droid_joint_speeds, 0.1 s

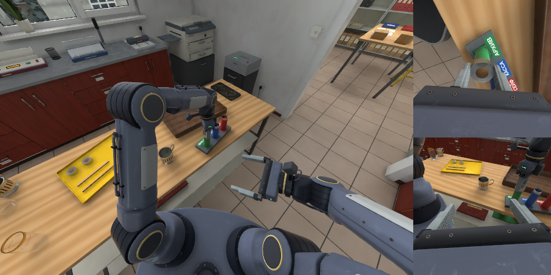R joints 5 -14 -7 148 63 55 43, 270 -76 242, 31 88 -36, 95 -29 12, 110. L joints -26 42 -11 81 -13 63 138, 523 80 133, 1 0 -100, 91 41 0, 44. Torso joints 438. Base. Camera 47 10 686, 62 9 -78, 15 -99 0

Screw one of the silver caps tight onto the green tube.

[0.00, 0.00, 0.00, 0.00, 0.00, 0.00, 0.00, 0.00, 0.27, -0.02, 0.41, 0.00, -0.29, 0.05, -1.76, 0.69, 0.000, 0.000, 0.000, 0.00]
